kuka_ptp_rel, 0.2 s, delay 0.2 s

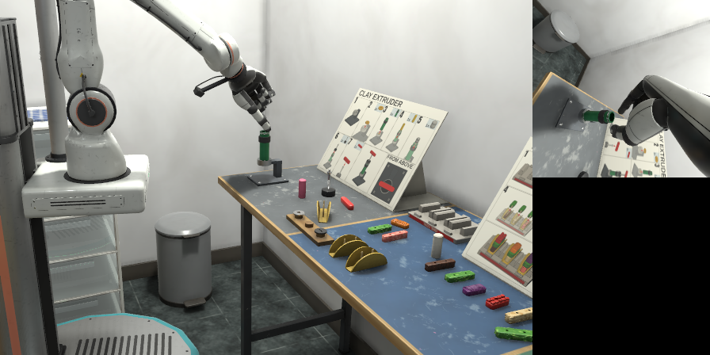R joints -7 -8 136 63 36 -157, 536 162 184, 57 -5 -82, 10 100 1, 16, tips 22 40 177, 21 94 178, 9 62 102, -14 57 89, -30 55 81. Torso joints 466. Base. Camera 278 -1434 549, 15 94 -32, 99 -16 1

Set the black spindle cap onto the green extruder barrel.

PTP_REL {A1 1.34, A2 0.52, A3 -1.82, A4 -2.39, A5 1.79, A6 0.89}
GRIP(16.0)
SET_middle({middle_x 0.9, middle_y -0.4, middle_z 1.2})
SET_ring({ring_x 0.0, ring_y 0.1, ring_z 1.1})
SET_little({little_x -0.4, little_y 0.5, little_z 1.6})
